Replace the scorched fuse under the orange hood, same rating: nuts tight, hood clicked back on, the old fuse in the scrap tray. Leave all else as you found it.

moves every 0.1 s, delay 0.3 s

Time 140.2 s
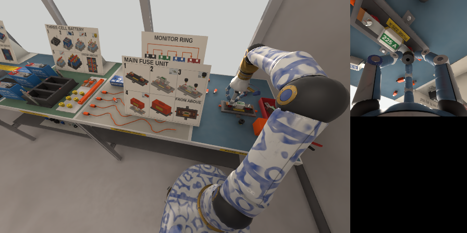C553 R577621371499600500401499486028t500477646i521511646m483510645e565545292

R500500500500467500500t500499500i500501500m497502500
R500500500500489500500
hold
hold
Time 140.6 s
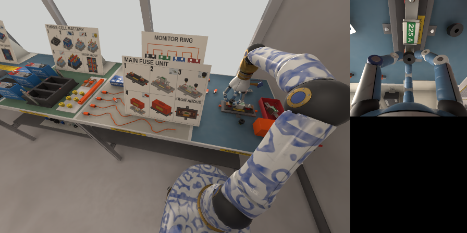C553 R577621372500600500442500419028t500478646i521511646m482511646e570546291

R500499500500500500500t500502501i499499501m502499501
Rt500504500i497498500m503498500
Rt500504500i496498500m504498500
Rt500505500i499500500m505497500
Rt500499500
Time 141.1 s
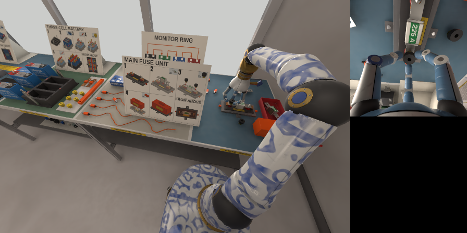C553 R577620372500600500445500416031t500477647i521512647m480512647e570547291

Rt500499500m504497500
Rm505497500
Rt500502500i497498499m502498499
Rt500507498i492495497m507496496
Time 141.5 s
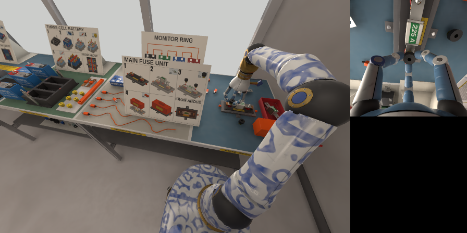C553 R577620372500600500445500416025t500479647i520512647m485509647e570547291

Rt500510496i488493494m511494493
R500500500500504500500t500508496i489494495m510494494
R500500500500525500500t500507497
R500500500500547500500m508494495
R500500500500557500500t500508497m509494495
R500500499500559499500t500509496i488494495m510493495
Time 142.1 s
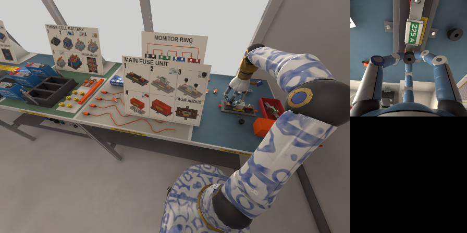C553 R577621372500600500443500418022t500481646i519511646m487508646e570547291

R500500499500558499500t500511495i487494494m511493493
R499500499500559500500m512493493
R499499499500559500500t500512495
R498499498500559500500m513494493
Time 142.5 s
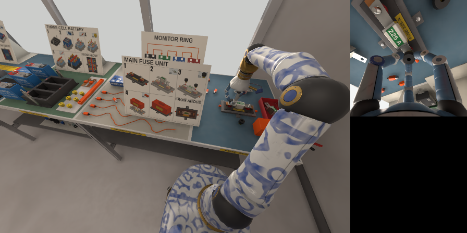C553 R577621372500600500402500482022t500480647i518510646m487507646e566546292

R498500498500559500500
R497500499500559500500
R497499499500559500500
R497499499500558500500
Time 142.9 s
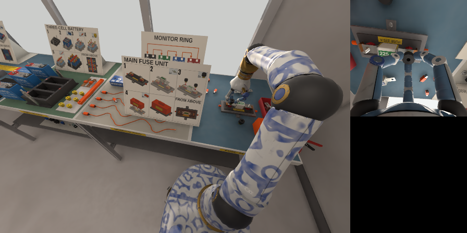C553 R578621372500600500424500565021t500480646i517510646m486507646e562545293

R496499500500558500500
R496499500500559499500i491492495
R496499501501558499500
R497499501501559500500
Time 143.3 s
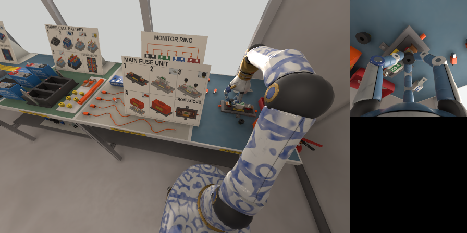C553 R578621371500600500503500600021t500481646i516511646m485508646e558544294

R497499501501559500500
R497499502501558500500
R497499502501558499500
R498499502500559499500
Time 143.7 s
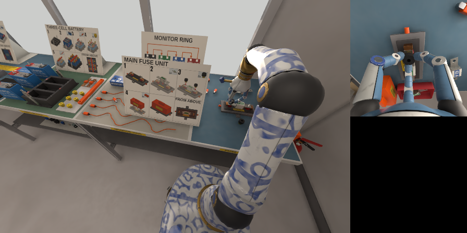C553 R578621371500600500580500560021t500481646i516511646m485509647e555544295

R498499502501559500500
R499499502501558500500
R499499502501559499500
R499499502500559499500t499509495i489492494m515489491e495500502
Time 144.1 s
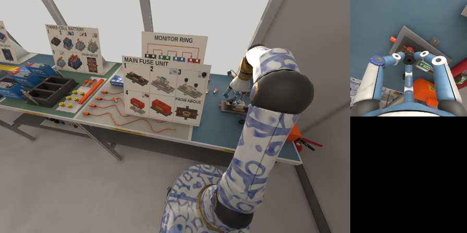C553 R577621371500600499597500475021t500482646i517512646m485510647e551544296

R499499502501559499500
R500499501501554499500
R500499501500533499500t499509496m513490493
R501499501500512500500
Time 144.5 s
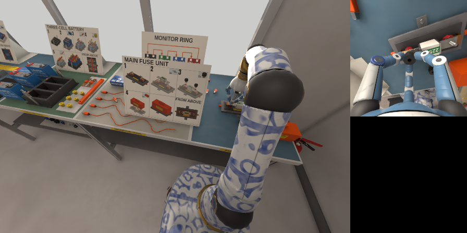C553 R577621371499600500541500409021t500482646i518512646m486510646e548545297

hold
Rt499510496i488494494m513490492
Rt499507497i491495496m510492494
Rt500502499i497498499m504497498
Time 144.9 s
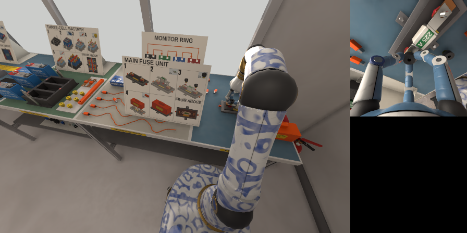C553 R577621371500600500490500400021t500482646i518511646m486510646e546545298

R500499500500498500500t500499500i501500500m499500500
R500499500500492500500t500499500i501500500m499501500
R501499500500484500500t500498500i502501500m498501500
R501500500500468500500t500498500m498501500
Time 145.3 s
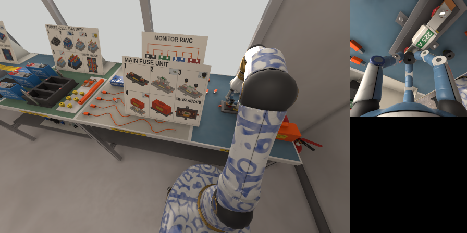C553 R577621371500600500490500401022t500481646i518511646m486510646e546545298

R500500500500452500500t500497500i502501500m498501500
R500500500500445501500t500499500
R500500500499444501500i500499500
R500500500500443500500
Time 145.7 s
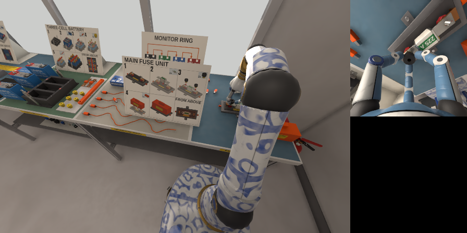C553 R577621371500600500517500401027t500479646i520512647m484511647e547545297

R500500500500444500500
R500499500500444501500
R500500501499444501500
R500500500500444500500m502500499
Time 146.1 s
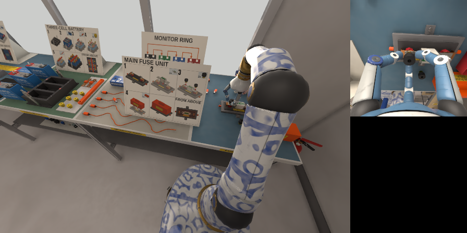C553 R577621371500600500585500448029t500478646i521512647m482512647e551544296

R499500500500444501500m502500499
R500499500499444501500
R500500501499444501500m503500499
R500500500500444501500m503500499
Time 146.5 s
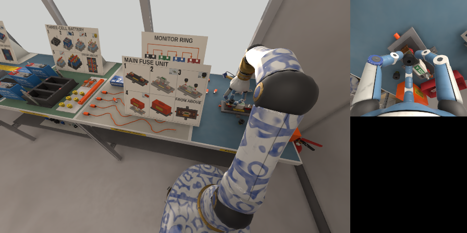C553 R577621371500600500596500529030t500478646i521512647m481512647e554544295

R500500500500444501500m503500499
R499500500500445500500m504500499
R499500500500445500500
R500500500500444500500m502499499
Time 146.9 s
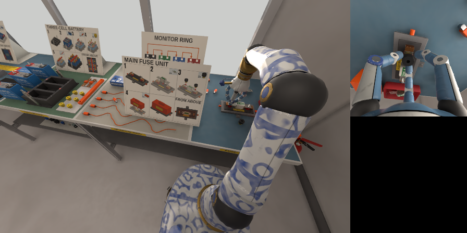C553 R577621371500600500540500591030t500478646i521512647m481512647e557544294

R500500500499443501500
R500500500499444501500
R500500500500445500500t500501499m499500500
R500500500500444500500m499500501
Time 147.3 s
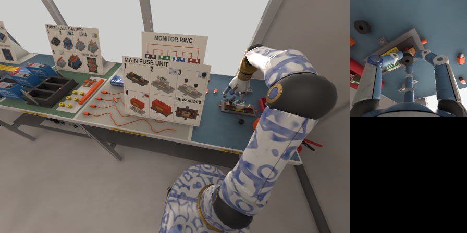C553 R577621372500600500458500591029t500477646i521512647m483513646e560544293

R500500500500444501500m499500501
R500500501500444501500
R499499500500448500500
R499499500500467500500
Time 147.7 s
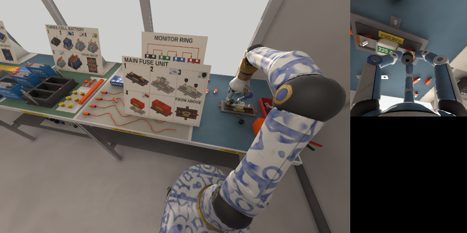C553 R577621371500600500404500528029t500477646i521512647m483512646e564545293

R500500500
Rt500502500
R500500500500500500500t500501500
hold
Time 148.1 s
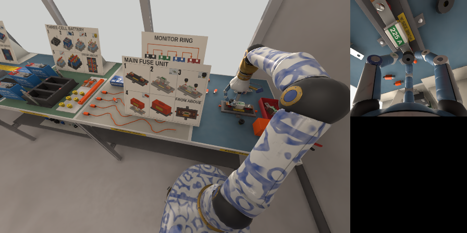C553 R577621371500600500409500460029t500477646i521512647m483512647e567546292

hold
Rt500499501i497499500m502497500
Rt500498501i495498500m504496500
hold
Ri495497500m504497500
Rt500501499i498499499m502499499
Rt500507498i492495496m508495496
